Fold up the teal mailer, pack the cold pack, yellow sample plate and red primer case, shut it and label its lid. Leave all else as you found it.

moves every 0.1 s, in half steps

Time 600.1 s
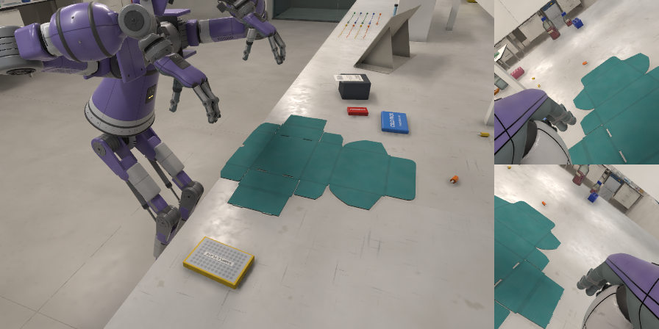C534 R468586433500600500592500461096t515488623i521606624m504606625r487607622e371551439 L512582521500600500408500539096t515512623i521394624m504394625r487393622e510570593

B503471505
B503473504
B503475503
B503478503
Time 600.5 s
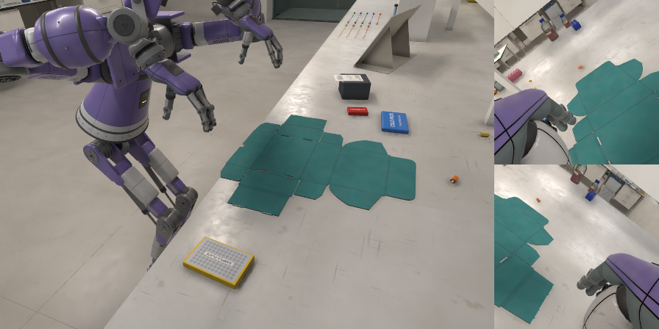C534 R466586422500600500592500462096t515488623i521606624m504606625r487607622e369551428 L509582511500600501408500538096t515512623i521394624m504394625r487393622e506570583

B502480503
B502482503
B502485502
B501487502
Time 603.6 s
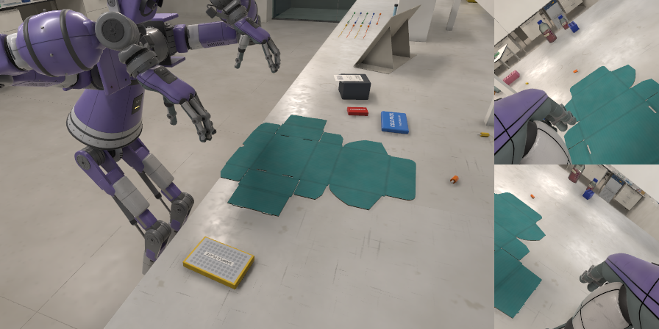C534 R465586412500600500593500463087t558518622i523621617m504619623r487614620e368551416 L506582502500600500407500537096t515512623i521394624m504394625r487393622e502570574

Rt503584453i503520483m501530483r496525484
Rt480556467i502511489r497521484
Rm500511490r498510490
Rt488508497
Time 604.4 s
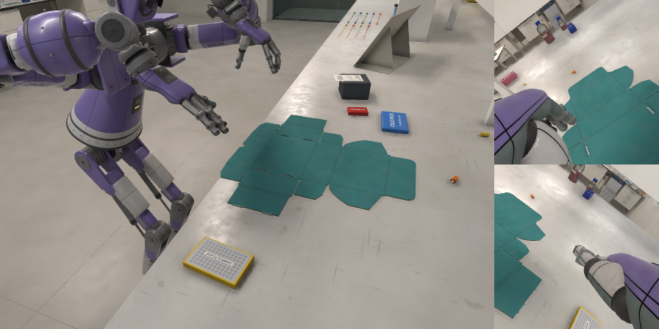C534 R464586412500600500593500463028t555604575i526640601m504653602r482645597e368551416 L507582501499600500408499539096t515512623i521394624m504394625r487393622e503571574

L528520483487528511500e502546516
L540526482481536512500e501564525
L556530484475540508500e497572531
L572532491470538501500e492576535
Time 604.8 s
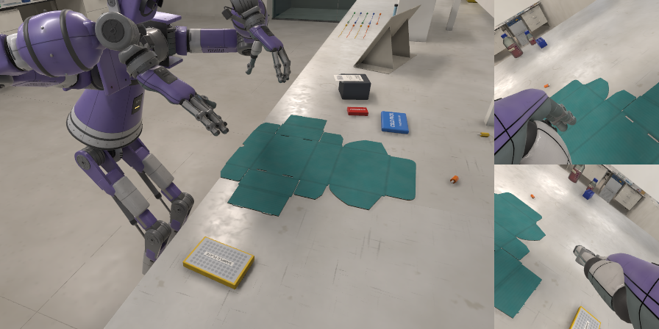C534 R465587412500600500593500463028t555604575i526640601m504653602r482645597e368551416 L515587497490599489421498561096t515512623i521394624m504394625r487393622e503583579

L589538502467536494500e486582542
L603544515464528484500e480584547
L616550534464520475500e473584552
L620554554468510468500e467576554
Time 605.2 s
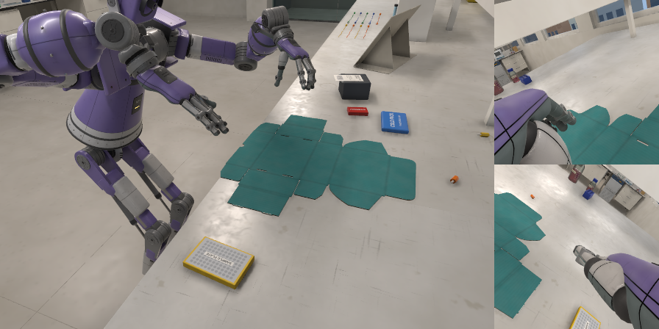C534 R465586412500600500593500463028t555604575i526640601m505653602r482645597e368551416 L537596499494594467437523575096t515512623i521394624m504394625r487393622e499600588

L618558570475502463500e465568553
L610558581483494462500e463556549
L598556586490488463500e463548543
L578546579496486467500e468536534
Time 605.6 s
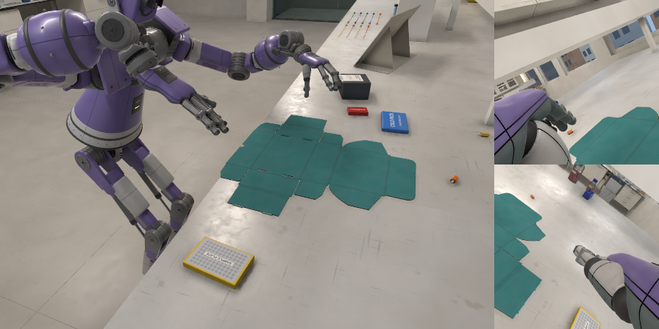C534 R465586413500600500593500463028t555604575i526640601m505653602r482645597e368551416 L561608515520587454445548568096t515512623i521394624m504394625r487393622e491612599

L559540569500488472500e475528529
L538526547502492482500e484516519
L518512523501494491500
hold
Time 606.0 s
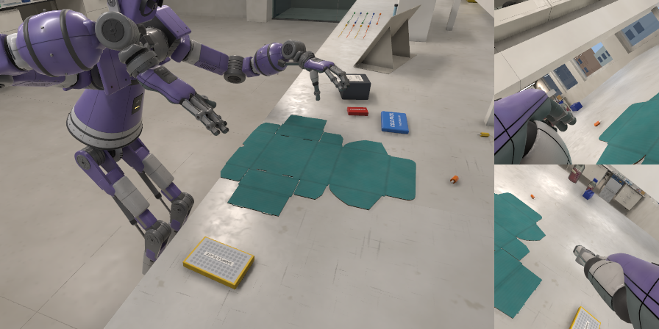C534 R465586413500600500593500463028t555604575i526640601m505653602r482645597e368551416 L571613526535583456449556565096t515512623i521394624m504394625r487393622e488616603

hold
hold
R499500498
R496502491
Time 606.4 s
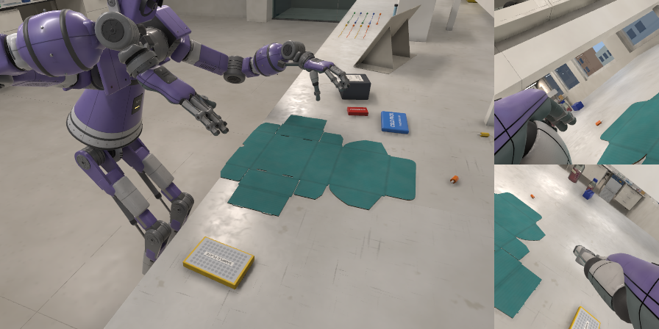C534 R464586412500600500593500463028t555604575i526640601m505653602r482645597e368551416 L571614526535583456448556565096t515512623i521394624m504394625r487393622e487617603

R490508476502502499500
R483518462503504497500
R479528452503504497500
R482538449506504498500e492572486
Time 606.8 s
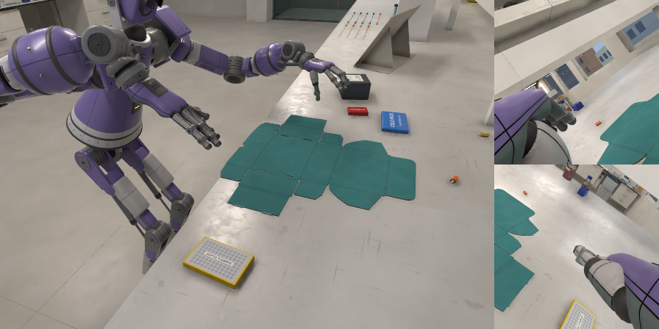C534 R461591404502600503592499461028t555604575i526640601m505653602r482645597e365561414 L570614526535583456448556565096t515512623i521394624m504394625r487393622e487617603

R487552451507500502500e503580486
R500564461508496503500e518592486 Le498502501
R514578475508490503500e538604487
R536578494506482504500e558602490
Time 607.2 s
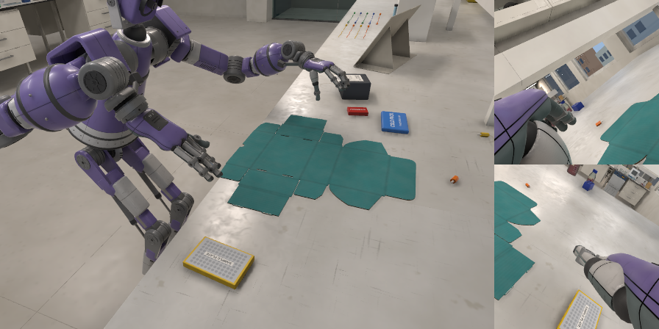C534 R462605397500600509594503466028t555604575i526640601m505653602r482645597e369580411 L570613526535583456448556565096t515512623i521394624m504394625r487393622e487616603

R553584514506478509500
R569560533501474508500
R580550550497468510500
R583536558495466509500
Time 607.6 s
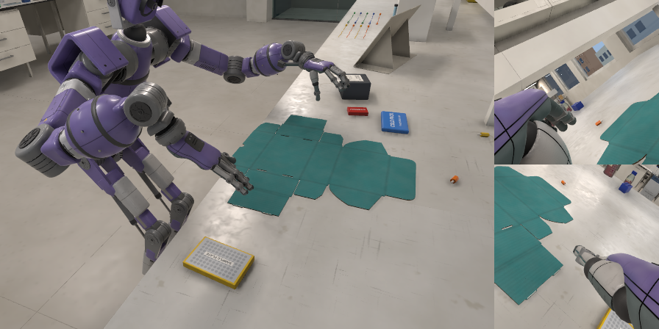C534 R477618405492599509599510486028t555604575i526640601m505653602r482645597e388598411 L570614526535583456448556565096t515512623i521394624m504394625r487393622e487617603

R577522558492468507500
R566510553491472506500
R553502546491476504500
R538498537492482501500
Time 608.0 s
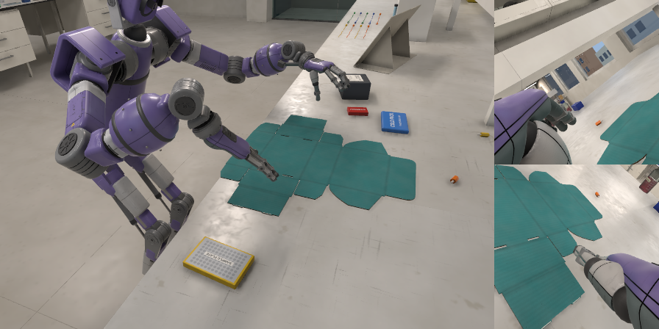C534 R490620415486599501599514505028t555604575i526640601m505653602r482645597e406602414 L571614526535583456448556565096t515512623i521394624m504394625r487393622e487617603

R521498522494490500500
hold
R503500501500500500500
hold
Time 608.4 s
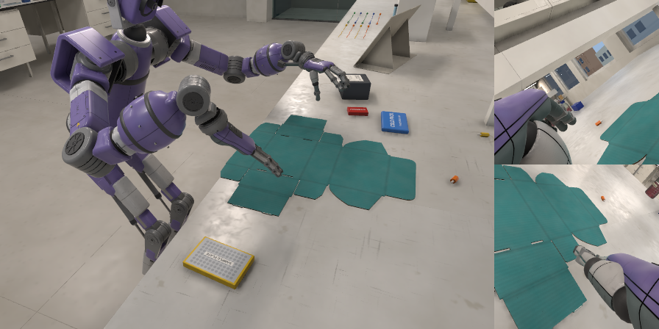C534 R492620417486599499599514508028t555604575i526640601m505653602r482645597e410603415 L570613526535583456448556565096t515512623i521394624m504394625r487393622e487617603

R500500500
R500502500 L502502499t500498501i500502501m500503500r500503500
R506512498 L506512498t500492501i500508501m500508500r500508500
R511524496 L511524496t500489501i500511501m500512500r500512500
R515530494 L516532496t500488500i500513500m500512500r500512500
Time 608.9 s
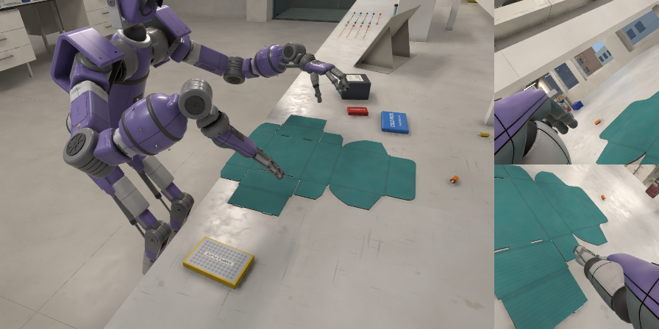C534 R493622417486599499599514508028t555604575i526640601m505653602r482645597e410603416 L572616525535583456448556565088t515505624i521402626m504401625r488401622e487617602

R514532492 L516532496t500488500i500511500m500512500r500512500
R515530494 L515530494t500487500i500512500m500512500r500512500
R513530495 L515530494t500486500i500512500m500512500r500512500
R515530494 L515530494t500487500i500512500m500512500r500512500
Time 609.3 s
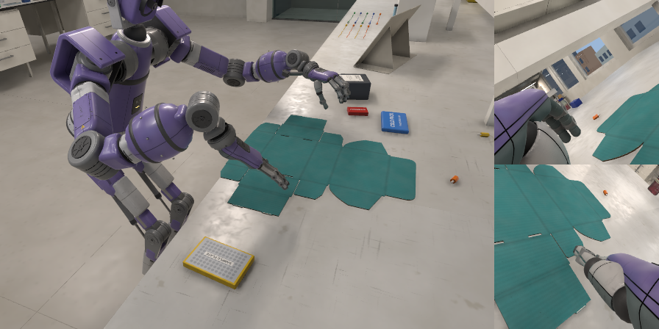C534 R496629415486599499599514508028t555604575i526640601m505653602r482645597e411606417 L575623524535583456448556565058t515490624i521417625m504416625r488416622e488619599

R515530494 L515530494t500496500i500502500m500501500r500506500
R513530495 L515532494t501483498i500509499m500505499r500505500
R511530496 L514530497t500499500i500503500m500504500r500503500
R509528496 L509528496503500501500t500499500m500505500
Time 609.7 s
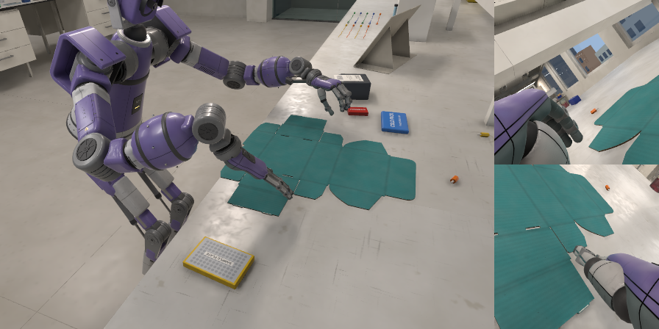C534 R499635414486599499599514508028t555604575i526640601m505653602r482645597e413608418 L578629523535583456448556565036t516476624i521426625m504423625r488424622e488620596

R507526497 L506524498t500495500i500504500m500502500
R506522498 L504520499500500500500t500502500i500499500m500501500
R502518499 L503520501i500499500
R500518500 L502520499
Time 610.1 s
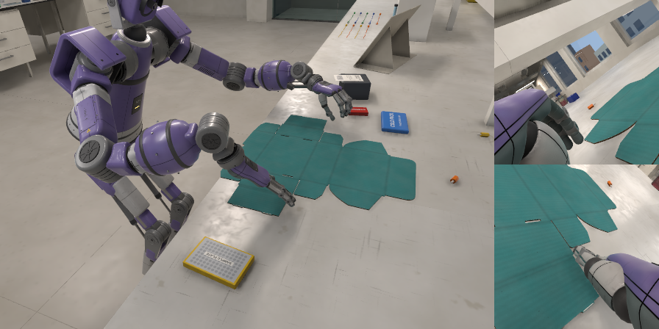C534 R500640414486599499599514508028t555604575i526640601m505653602r482645597e413610419 L579634523535583456448556565038t515479624i521426625m504425625r488425622e488621594

R500520500502500499500 L500520500
R500518500 L500518500
R500514500 L500514500
R500510500 L500510500
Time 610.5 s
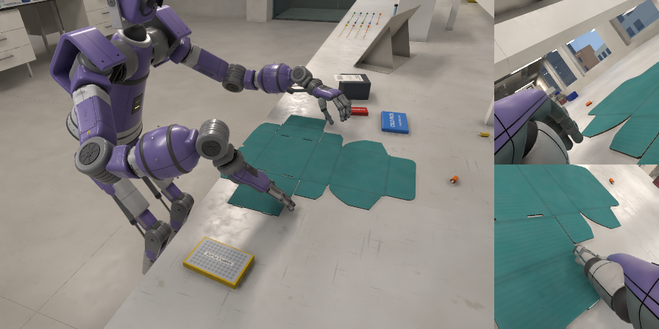C534 R500644414486599500599514508028t555604575i526640601m505653602r482645597e412611420 L579638522535583456448556565040t515481624i521426625m504426625r488425622e487622593

R500510500 L500510500
R500508500 L500508500
R500510500 L500510500
R500508500 L500510500
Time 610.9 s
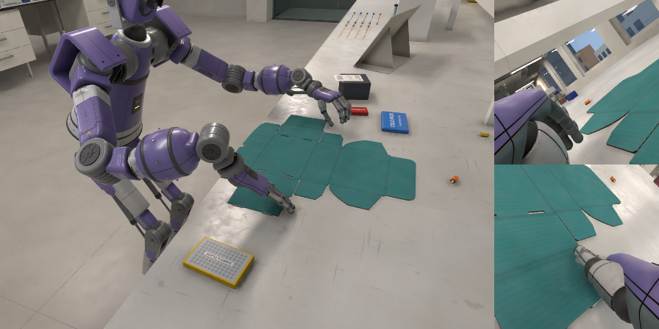C534 R500646414486599500599514508028t555604575i526640601m505653602r482645597e412612420 L579639522535583456448556565040t515480624i521426625m504426625r488425622e487623593

R500508500 L500510500
L499510498
Ri501503496 Lt499502501
Ri501503496 Lt499503501
Ri501503495 Lt499504501
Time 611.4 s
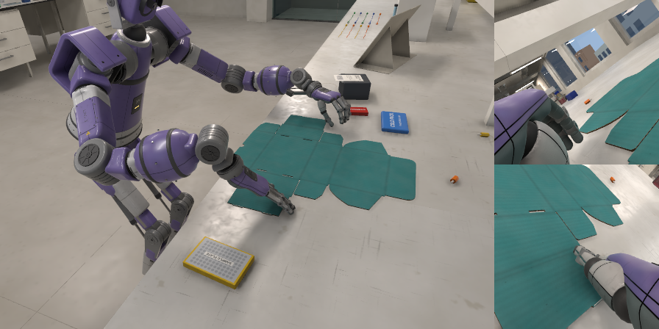C534 R500646414487599500599513508029t555604575i526641600m505654601r482645597e412612420 L579640523535583456448556565037t515478624i521426625m504426625r488425622e486623593

R500504500i501503495m500499501 L500508500
R490502506i501503494 L489506504t500506501
R475500512i501503494 L475506508
R461500515499498503500i501503494m500498502e460494486 L461504515503500503500t500508501
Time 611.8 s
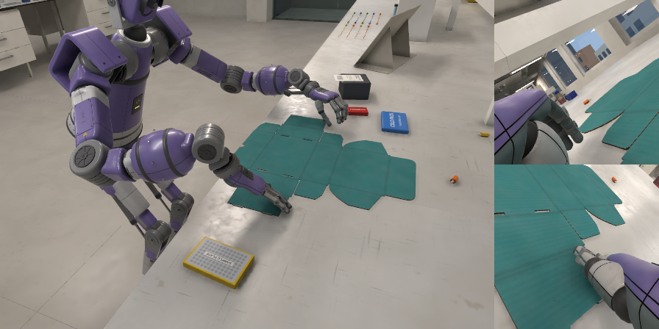C534 R497646415487599499599513508030t555604575i527643598m504654601r482645597e409613419 L576640524535583457448556565036t514477624i521426625m504426625r488425622e485624596

R453500517m500498503 L450504520506500504500t500509501
R452500519501498502500i500502497 L444504522509500507500t501509501
R451500522 L442506523510498509500t501509501
R449500522501498502500 L442506523507498508500t501509501
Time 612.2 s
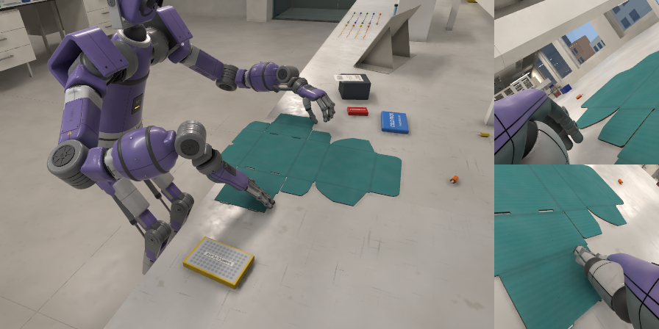C534 R486646420487599499599513509029t555604575i527643598m504654601r482645597e398611416 L564640529531587462445549568038t514479624i521426625m504426625r488425622e480626605

R450500520501498502500i500502498m501499502 L442508523507498508500t501509501
R453502518501498502500i500503497 L447508523510498509500
R457502517501498502500i500502498m501499501 L448508521509500507500t502509501
R465502514501498502500i500502497m501497503 L459508516507500506500
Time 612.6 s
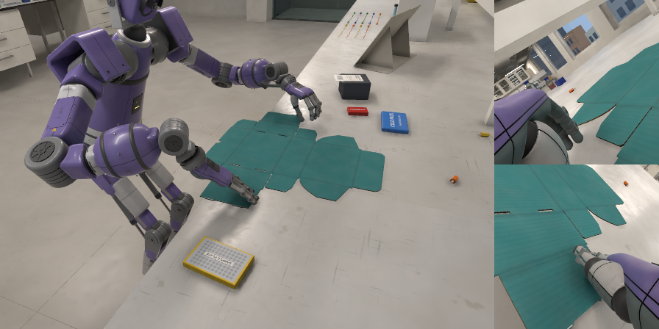C534 R476646423487599498599513510030t555604575i527644596m504654602r482645597e387608414 L553640533528590467442543570039t514480624i521426625m504426625r488425622e474626614

R474502510m501498502 L468510512505500507500t502509501
R487502505i500500499m501498502 L481510507
Ri500498502m501499500
hold
R498504501i500499501m501500499 Lt502510501
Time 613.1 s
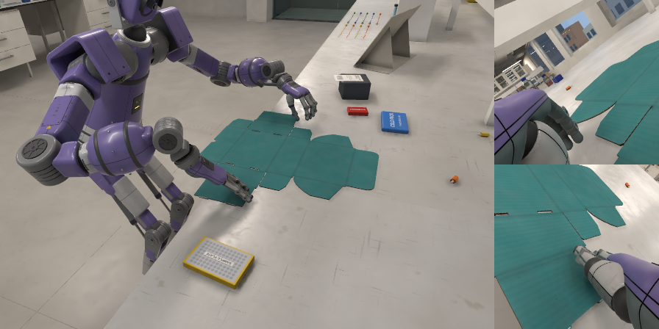C534 R474646425488599499599513510029t555604575i527643597m504652604r482645597e383606414 L550640535526591469441541570039t515480625i521426625m504426625r488425622e472625617

Rm501500498
R502500499m501500498 L500504500
R508488493m501501497 L507482497t501511500
R515474488501498502500m501502496 L510462492t501510500
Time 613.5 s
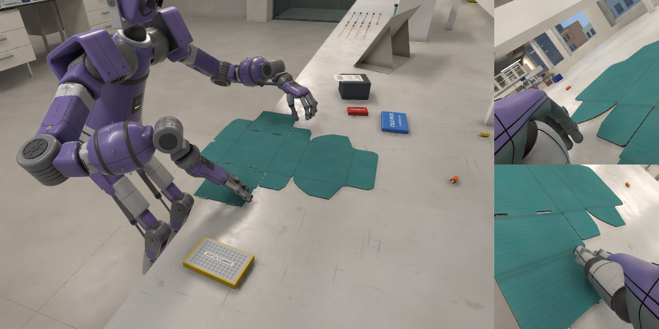C534 R474645424487599499599513511028t555604575i527643597m505651605r482645597e384606414 L551639535526592469441540570045t516486625i521426625m504426625r488425622e473625616

R525466486501494497500m500504494 L478460477500508500500t500502499
R531472486503490492500m500503496 L435476461500518500500t499493499
R536494482505486485500 L411492455500524500500t499492499
R540514476505484481500 L404500454500526500500t499493500
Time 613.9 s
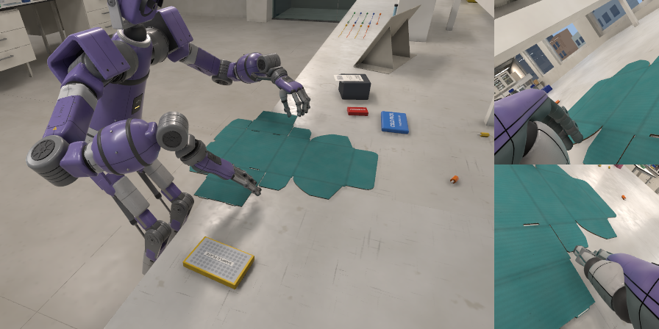C534 R481640421493600500598507518028t555604575i527643597m505651605r482645597e389607414 L540633527522592467449540576043t515484624i521426625m504426625r488425622e474624617

R543524472505482481500 L404504454500526500500
R545524472505480481500 L404504454500526500500
R545526472505480481500 L402504453500526500500
R543526472505482481500 L404504454498526501500
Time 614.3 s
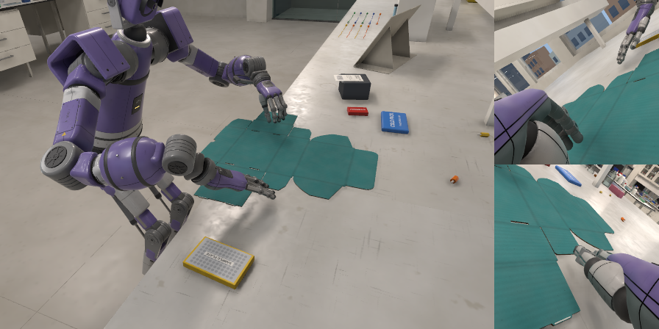C534 R491645415506600505595492532028t555604575i527643597m505651605r482645597e395613417 L519634517516592463465540585040t515481625i521426625m504426625r488425622e471626617

R541524473505482481500 L407504455499526503500
R543524472505482481500 L407504455501526502500
R543526472505480481500 L404508454500526500500
R542526477505482481500 L412514457500526500500
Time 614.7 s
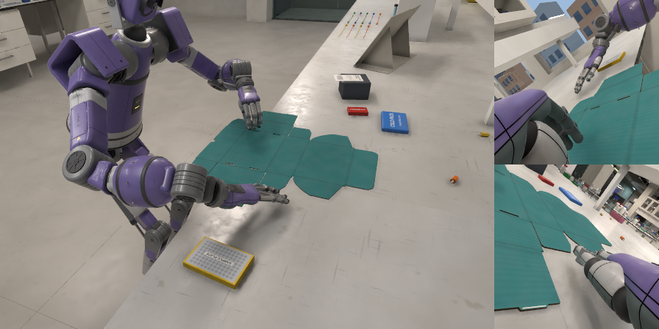C534 R500650410519597512587478544028t555604575i527643597m505651605r482645597e405617420 L498635508509591461481540590040t515481625i521426625m504426625r488425622e470630613

R542522488505486485500 L440522472501518502500
R539516495503490490500 L474530489
R538514504502492493500 L492536497
R537512513502494495500 L499532498
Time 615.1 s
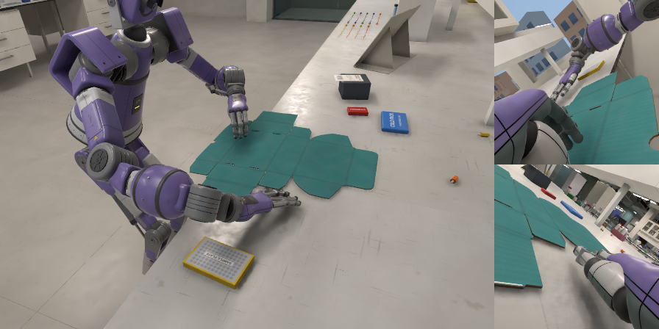C534 R509654409526595517580468550028t555604575i527643597m505651605r482645597e417617424 L490640504505592460488540591040t515480624i521426625m504426625r488425622e468633612

R548510539501496497500 L500526500
R558506565500496500500
R563502585498496501500 Lt501501500
R563500589499496498500
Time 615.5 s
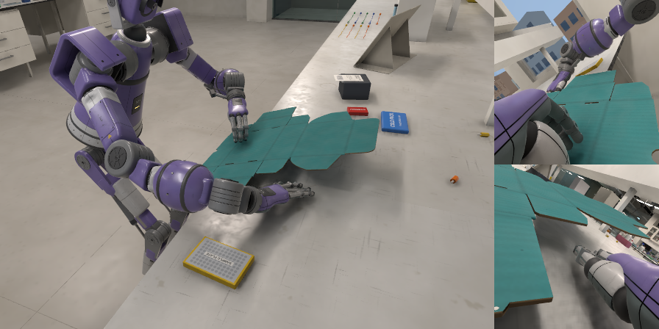C534 R521656421526595519578468553028t555604575i527643597m505651605r482645597e426618430 L490644504505592460488540591039t515479624i521426625m504426625r488425622e467634612

R560498586499496498500 L500500500
R553496576500494500500 L502494499t500503500
R534496549500494500500 L504476499
R515496522500494500500 L509460494500498500500t500503500
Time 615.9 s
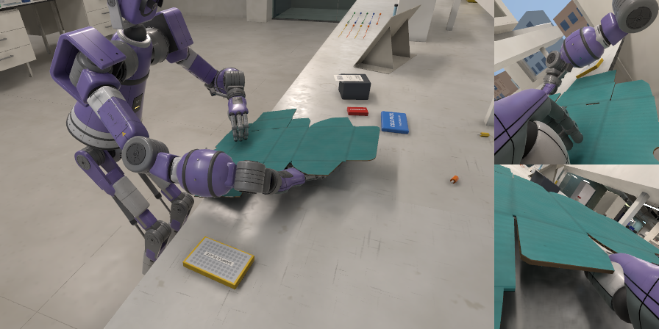C534 R531655437526595520576467556028t555604575i527643597m505651605r482645597e434618436 L490641504505592461488540591040t515481624i521426625m504426625r488425622e468633612

R504494505498496501500i500500501m499500500 L523462487512490502500t500501500
R503492503498496501500 L539474480524482506500t500499500
R503494503500494500500 L549480476529478508500
R503494503500494500500m500503497 L550484474529478508500
